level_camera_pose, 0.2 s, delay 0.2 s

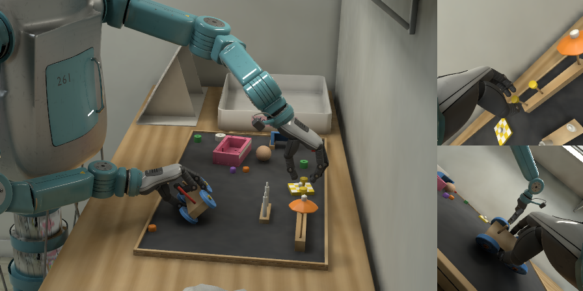R -49 740 1532, 69 72 10, 71 -70 10, 26, tips 15 20 124, 15 77 125, 6 45 63. L 206 684 1545, 0 100 0, -99 0 13, 27, tips 15 -26 124, 24 -68 125, 6 -67 125. Base. Camera 791, 0 37 93, 100 -1 0
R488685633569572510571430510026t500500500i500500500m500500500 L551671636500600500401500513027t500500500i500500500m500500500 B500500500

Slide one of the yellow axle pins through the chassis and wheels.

R488686633569572510571431510011t502516497i503478495 L551672636500600500401500513022t500497500i500503500m500503500
